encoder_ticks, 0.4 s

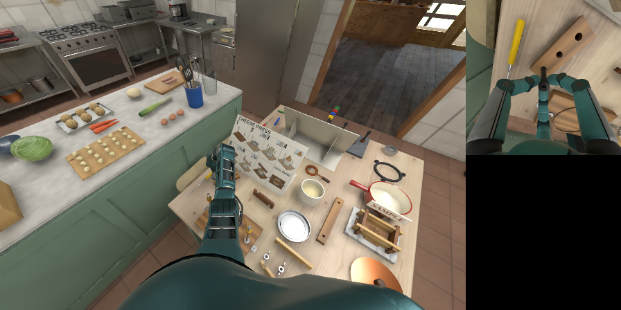R joints 25 38 56 29 -66 130, 603 -187 893, 0 0 -100, -94 -34 0, 14, tips 0 -15 152, 14 8 152, -13 7 152. Torso joints 751. Base. Head -26 49. Camera 100 -34 1643, 59 -29 -75, -43 -90 0
2330,2485,2683,2381,1293,3532,14,0,-15,152,14,8,152,-13,7,152,751,0,0,2048,1755,2602

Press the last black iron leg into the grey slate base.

2329,2480,2755,2368,1237,3566,0,0,-1,144,-4,-2,140,6,-4,140,751,0,0,2048,1757,2602
